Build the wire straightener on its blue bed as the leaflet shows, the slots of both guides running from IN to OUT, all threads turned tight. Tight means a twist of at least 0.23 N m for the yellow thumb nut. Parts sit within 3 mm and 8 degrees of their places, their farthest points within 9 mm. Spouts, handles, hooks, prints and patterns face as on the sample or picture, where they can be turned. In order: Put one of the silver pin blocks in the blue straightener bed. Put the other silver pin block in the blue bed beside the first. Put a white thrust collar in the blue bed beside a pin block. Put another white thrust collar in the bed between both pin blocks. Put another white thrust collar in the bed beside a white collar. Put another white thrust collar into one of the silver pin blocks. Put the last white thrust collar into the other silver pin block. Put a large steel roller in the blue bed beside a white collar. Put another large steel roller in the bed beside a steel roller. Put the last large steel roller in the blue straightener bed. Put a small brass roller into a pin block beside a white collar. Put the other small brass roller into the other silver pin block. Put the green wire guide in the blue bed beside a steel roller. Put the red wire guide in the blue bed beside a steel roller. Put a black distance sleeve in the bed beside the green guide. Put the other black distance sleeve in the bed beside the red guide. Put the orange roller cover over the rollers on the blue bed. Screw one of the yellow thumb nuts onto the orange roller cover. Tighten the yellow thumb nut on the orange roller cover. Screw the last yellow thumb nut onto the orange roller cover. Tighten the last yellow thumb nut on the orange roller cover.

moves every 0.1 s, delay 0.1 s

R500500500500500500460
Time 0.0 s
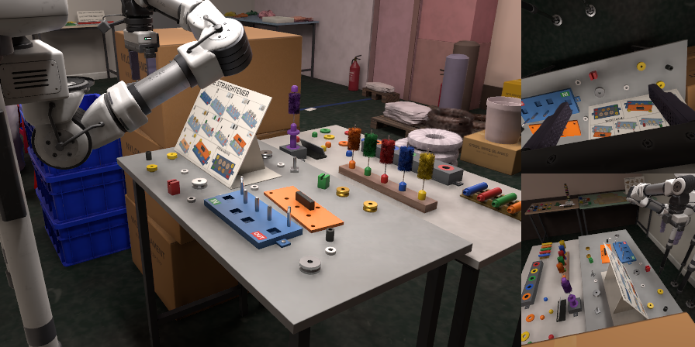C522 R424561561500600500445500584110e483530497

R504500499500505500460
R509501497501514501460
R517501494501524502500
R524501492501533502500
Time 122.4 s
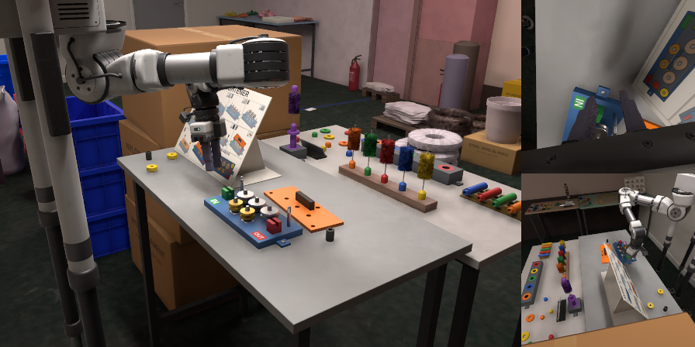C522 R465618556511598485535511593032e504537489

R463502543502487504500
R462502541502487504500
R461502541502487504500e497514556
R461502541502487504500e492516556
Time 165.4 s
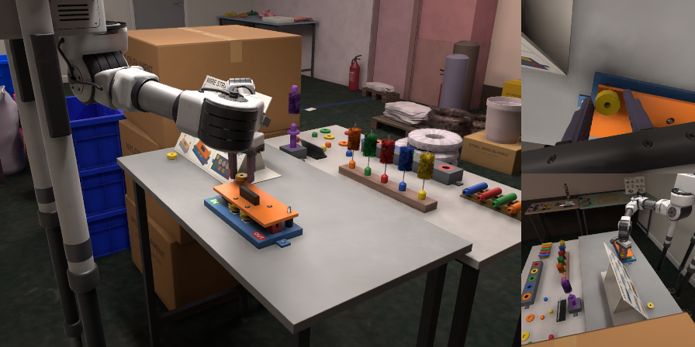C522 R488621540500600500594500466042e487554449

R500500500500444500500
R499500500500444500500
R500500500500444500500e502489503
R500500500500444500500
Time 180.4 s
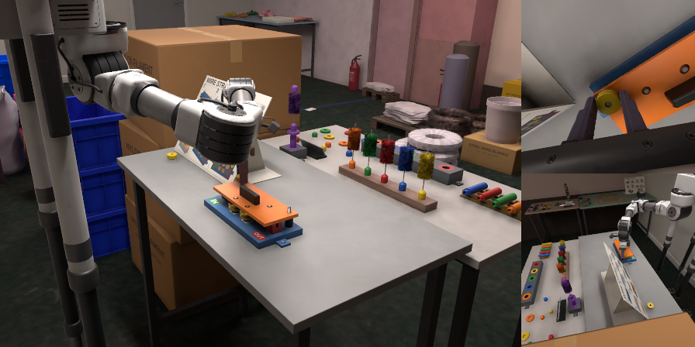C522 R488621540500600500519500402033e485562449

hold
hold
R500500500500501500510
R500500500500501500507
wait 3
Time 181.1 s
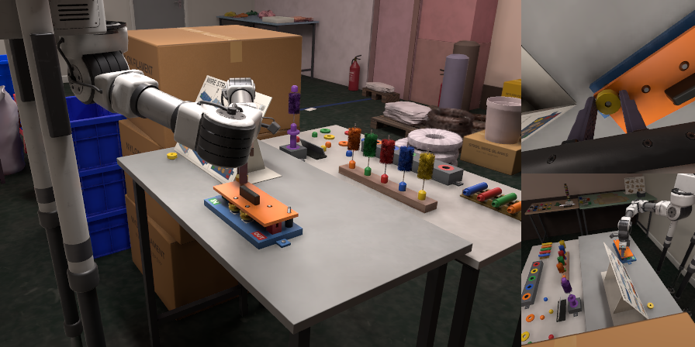C522 R488621540500600500518500402040e485562449

hold
R500494500
R499483500
R490480506500495500500
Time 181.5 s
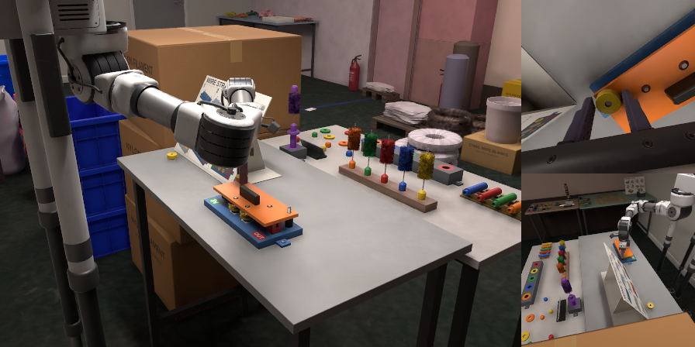C522 R488619540500600500517500402040e486561449

R474486518500486500500
R461494527500480500508
R455499531500477500500
R454502531500476500500
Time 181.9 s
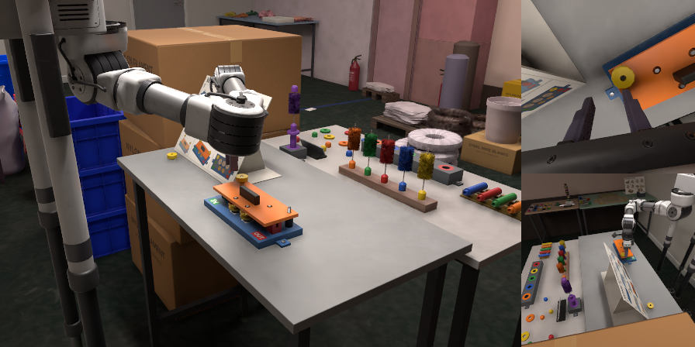C522 R477614549501600500537500407040e494559461

R454503531500476500500e521506558
R454503532500477500500
R454503533500476501500
R457503535500476501500
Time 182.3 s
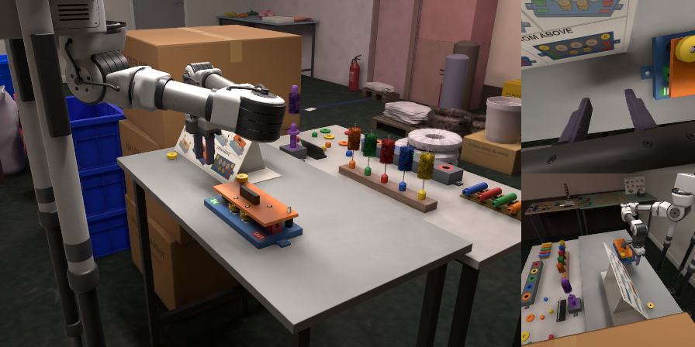C522 R457615562501600500567499426048e503560487

R462503540500476501500
R468504545500476500500e498504571
R474505549500476500500
R478505551500476500500
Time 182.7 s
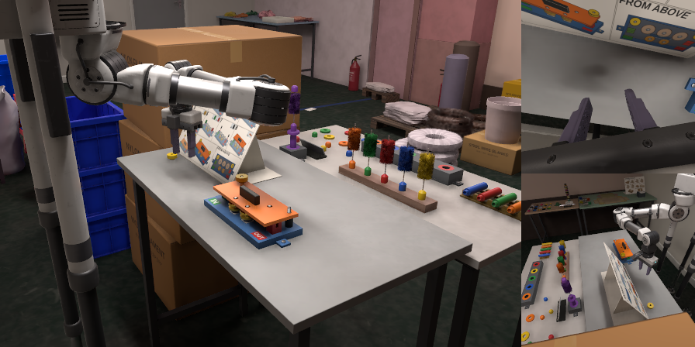C522 R442617580501600499589499454048e503562517

R479504552500476501500
R480504553501476501500
R480505553501477500500
R481509549501478500500
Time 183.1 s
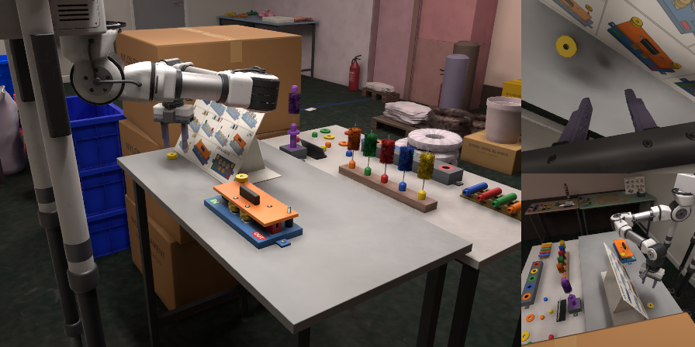C522 R433619602500600499599500488048e497560541

R483515543501480500500e478506537
R489518531501486500500
R495519516501493500500
R500515506
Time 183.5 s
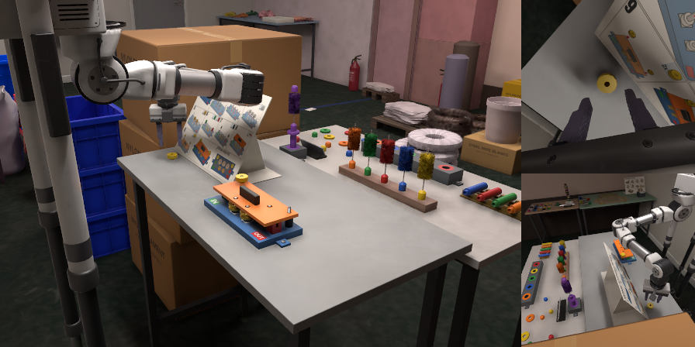C522 R427625618501600499599499513048e490563552

hold
hold
hold
hold
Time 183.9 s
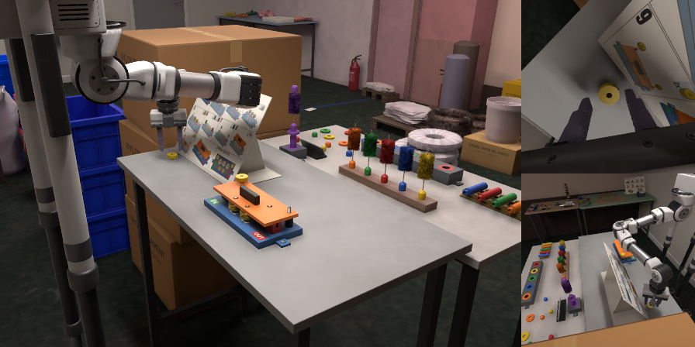C522 R427628618501600500599499513048e490563552

R501504499500503500500
R501509499500506500500
R501515500499506500500
R501517500500504500491
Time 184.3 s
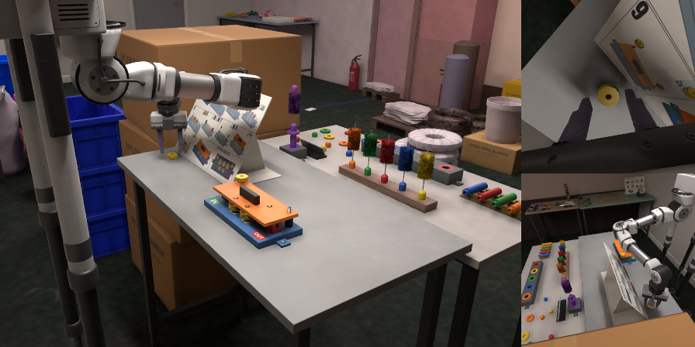C522 R427632618501600499600499507048e489565552

R500513500500502500500
R500506500
R500502500
hold
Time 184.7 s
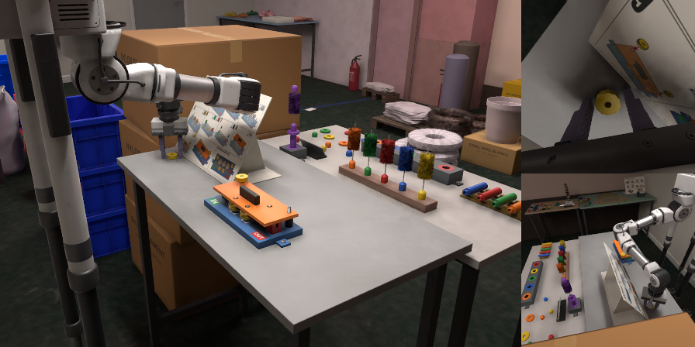C522 R427635618501600499600499506039e489567552

R500500500500500500461
hold
hold
hold
R500498500
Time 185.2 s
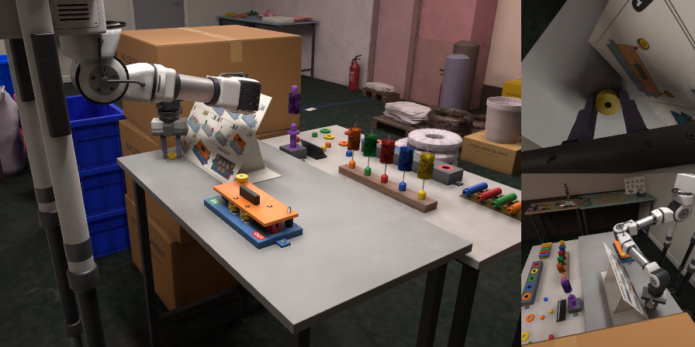C522 R427635618501600499600499506032e489567552

R501489497500499500500
R504480493500497500500
R510475481500492500500
R517475468500487500500
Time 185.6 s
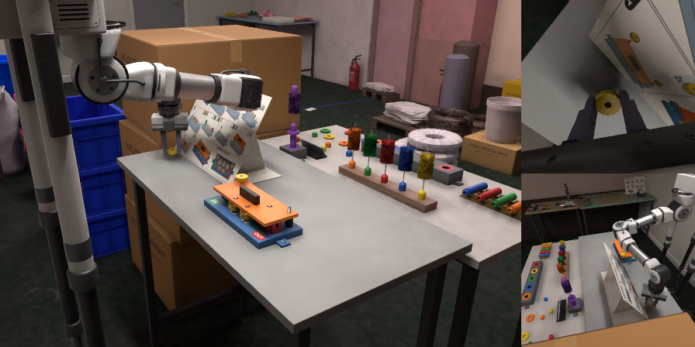C522 R429628614501600499599499511032e492563549

R522480459500483500500
R524485455499482500500e523489455
R524489453499481500500e520493451
R524490454499481500500e518489449
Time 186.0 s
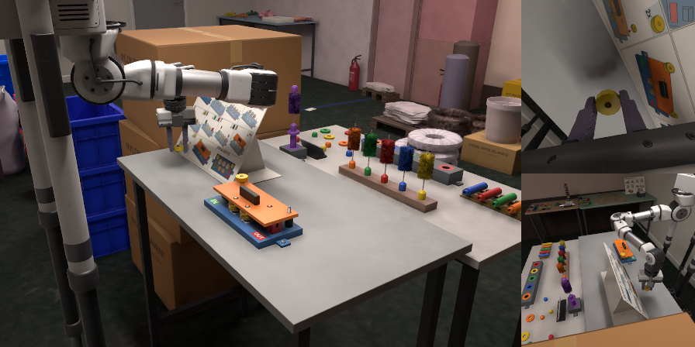C522 R438621596501600500593499536032e501558530

R524490454499480500500e516487445
R525490454499480500500
R527491456499481500500
R530493458499481500500
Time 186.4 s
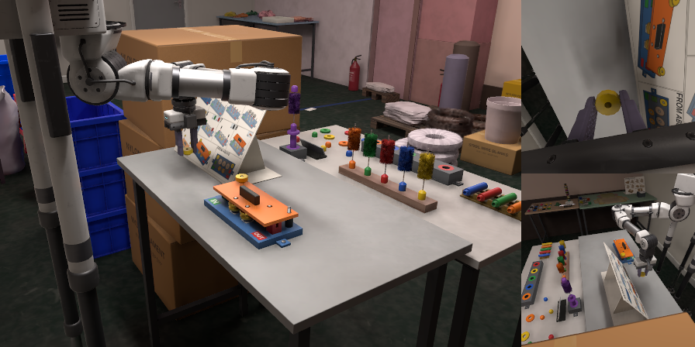C522 R449617577501600500579500561032e506552506

R532494459500481500500
R533494460500481500500
R534494460500481500500e486489435
R534495461499480500500e483491437
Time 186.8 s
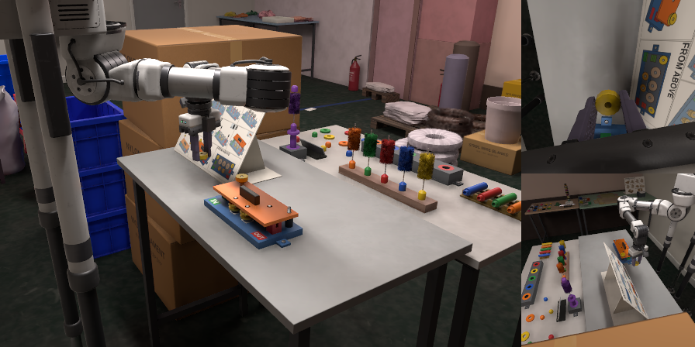C522 R463614560500600500559500581032e502547477

R534495461499480500500
R534494461499480500500
R534494461500481500500
R535495461500481500500
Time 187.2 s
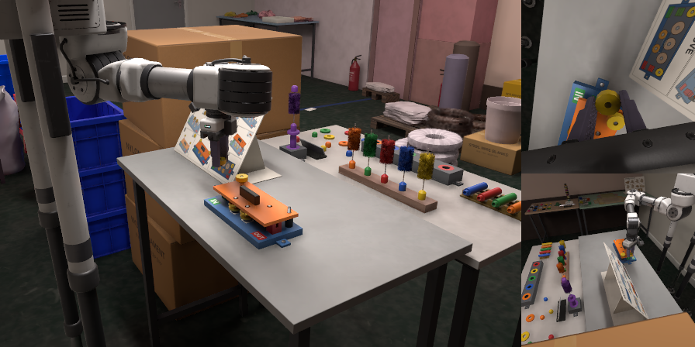C522 R477612543500600500534500594032e490542453

R535495461500480500500
R534494461500480500500
R534494461500480500500
R534495461499480500500
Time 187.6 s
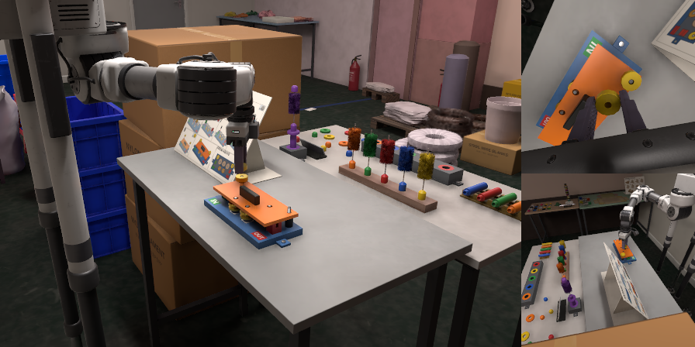C522 R492609526500600500506500600032e476538437

R534495461499481499500e474498479
R534494462500481499500
R534495462500480500500
R534497462500480500500
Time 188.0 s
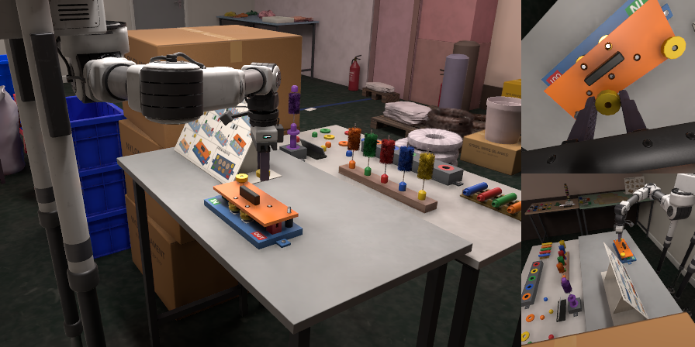C522 R506607510500600500478500598032e465537428

R531504464500482500500
R527511469500485499500
R517516481499490499500
R508516491
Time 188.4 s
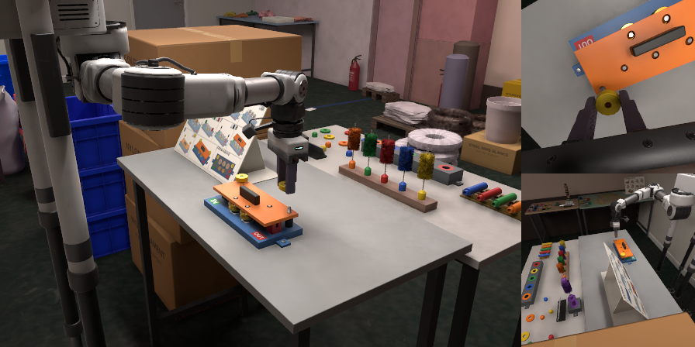C522 R517611497500600500458500591032e460540425

R503511498
R501504500500499500500
hold
hold
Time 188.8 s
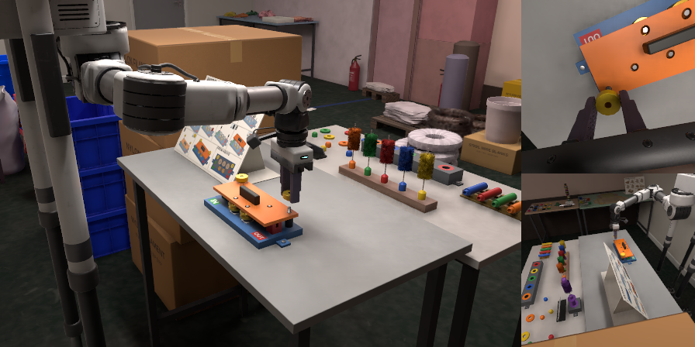C522 R518614496500600500456500590032e461541426

R499506500
R499511500
R499511501
R500509501
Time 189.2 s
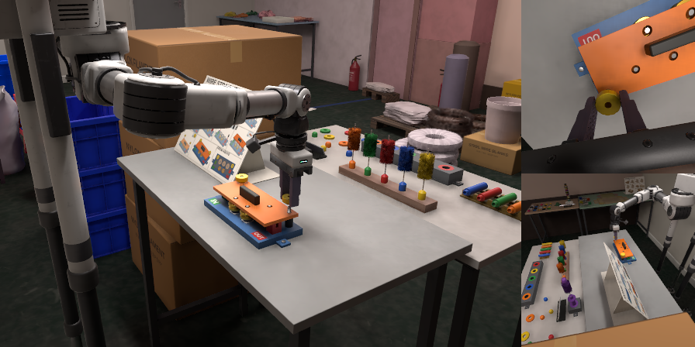C522 R517617496500600500456500590032e461542426

R500507500
R500506500
R500506500
R500507500
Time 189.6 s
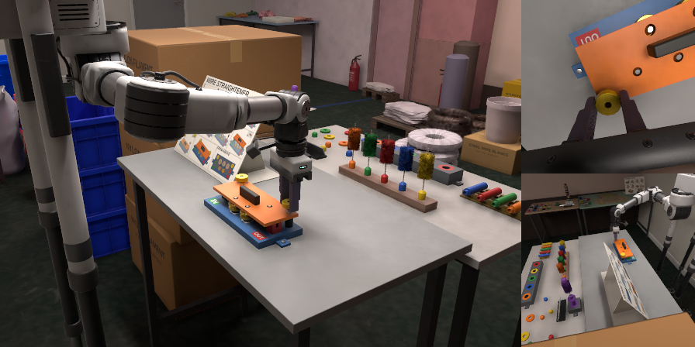C522 R517620496500600500456500590032e461544426

hold
hold
R500502500500521500500e499505498
R500502500500543500500
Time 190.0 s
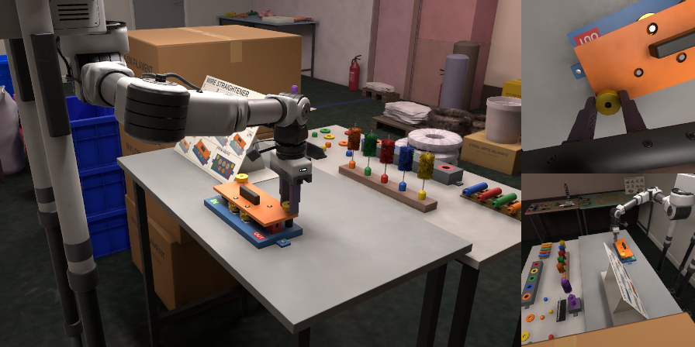C522 R517621496500600500466500594032e461545426

R500502500500554500500
R500501500500555500500e498510499
R500501500500555500500
R500501500500555500500
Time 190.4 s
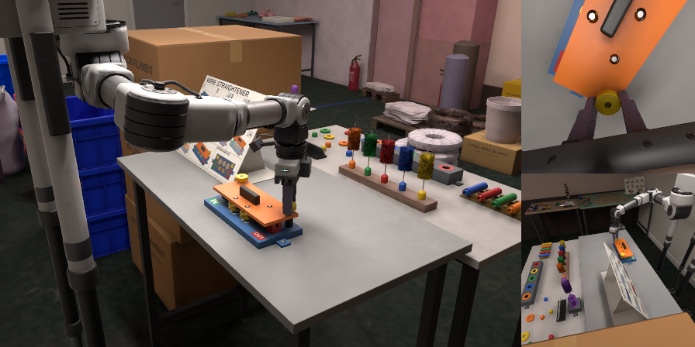C522 R517621496500600500543500591032e461548426

R500501500500554500500
R500501500500554500500
R500501500501554500500
R500501500501554500500e498511500
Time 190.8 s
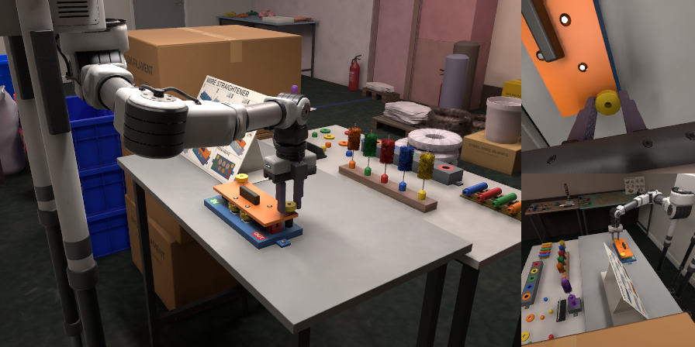C522 R517621496500600500594500534032e460550425

R500501500500554500500
R500501500500555500500
R500501500500555500500
R500501500500554500500e498512500
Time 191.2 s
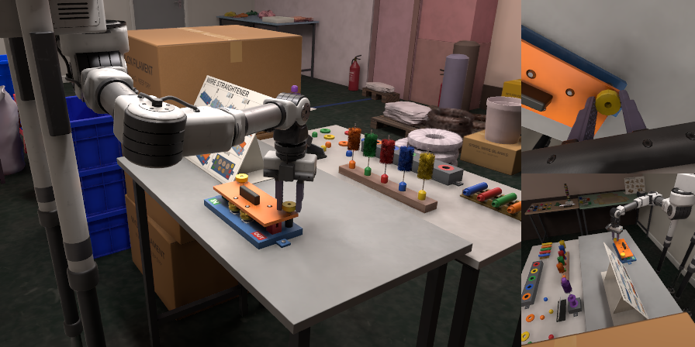C522 R517621496500600500590500457032e460554425

R500501500500554500500
R500501500500554500500
R500501500500554500500
R500501500500554500500
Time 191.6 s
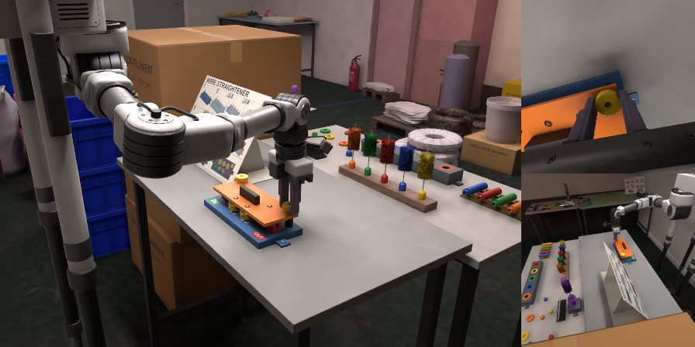C522 R517621496500600500533500406032e459558426

R501501500500555500500e498514501
R501501500500555500500
R501501499500554500500
R501501499500554500500
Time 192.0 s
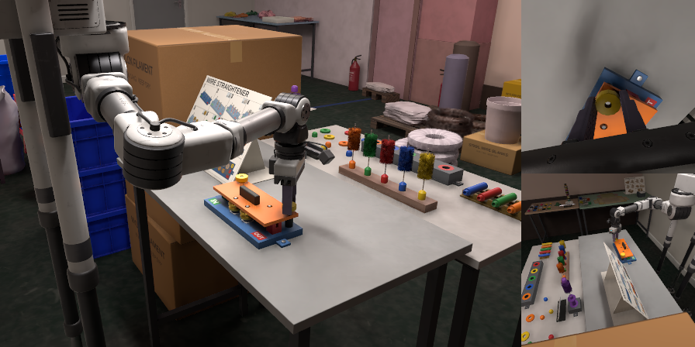C522 R517621496500600500457500410032e459563426

R500500499500554500500
R501500499500554500500e497516502
R501500499500554500500
R501500499500555500500
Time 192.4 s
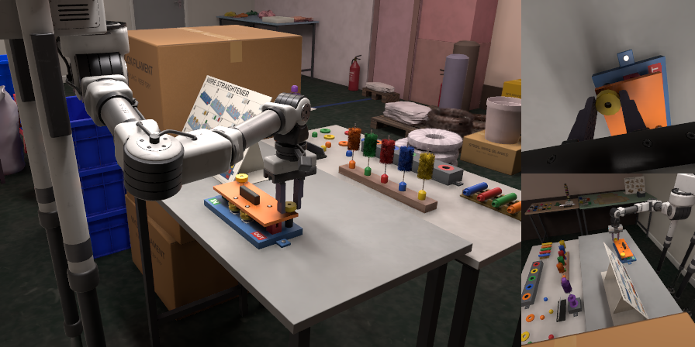C522 R517621497500600500406499467032e458568427

R501500499500555499500
R500500499500551499510
R500500499500532500500
R500500499500512500500
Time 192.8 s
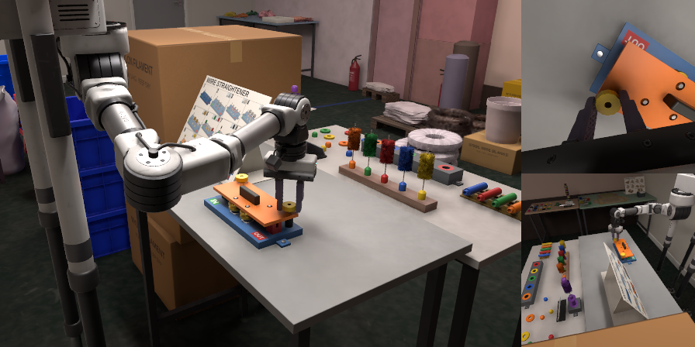C522 R517621496499600500406500533037e457573428

hold
R500500500500496499500
R500500500500477500500e500497499
R500500500500457500500
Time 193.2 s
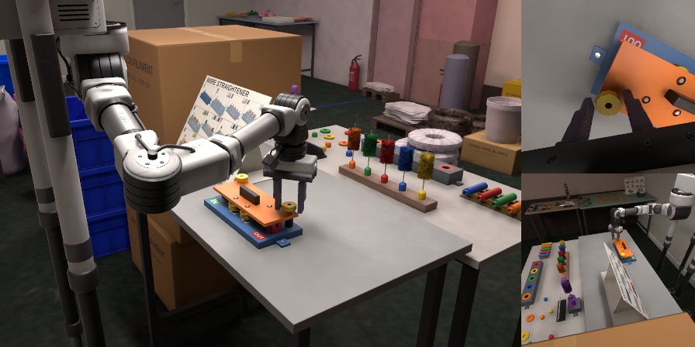C522 R517621496500600500402500522042e457573428

R500500500500446500500
R500500500500444500500
R500500501500444500500
R500500500500444500500
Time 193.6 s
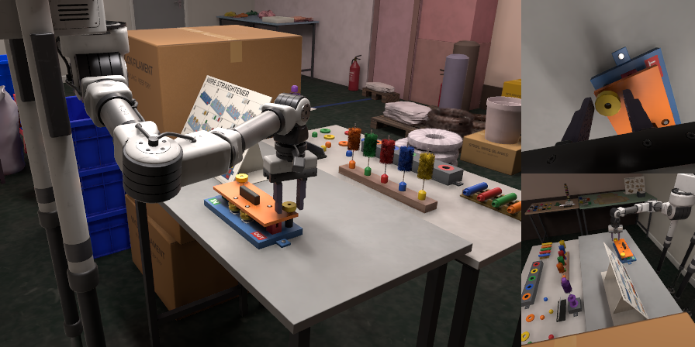C522 R517621496500600500416500446042e458566427

R500500500500444500500e501488497
R500500500500444500500
R500500501500444500500
R500500500500444500500
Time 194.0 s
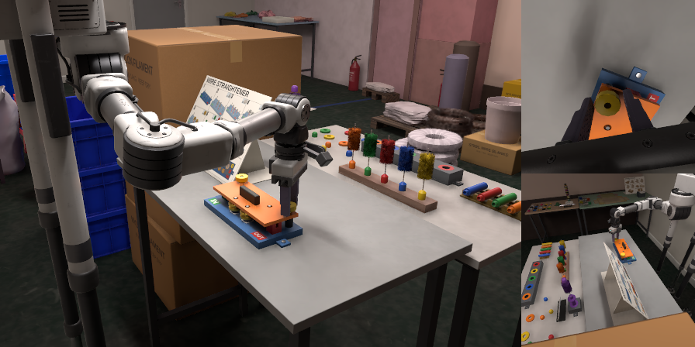C522 R517621496500600500482499402042e459560426

R500500500500444500500e500491498
R500500500500444500500
R500500501500444500500
R500500500500444500500
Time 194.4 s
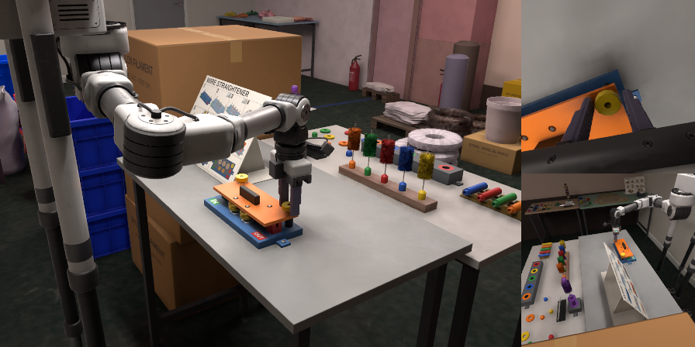C522 R517621496500600499560500420042e460556425

R500500500501444500500e500492499
R500500500500444500500
R500500500500444500500
R500500500500444500500e501493500
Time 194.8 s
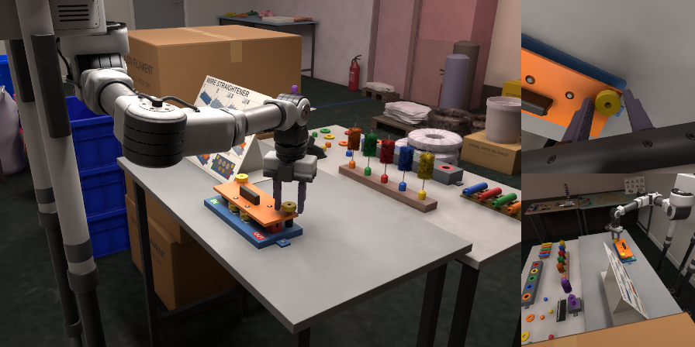C522 R517621496500600500599500489042e460552425

R500500500500444500500
R500500500500444500500
R500500500500444500500
R500500499500444500500e500495500
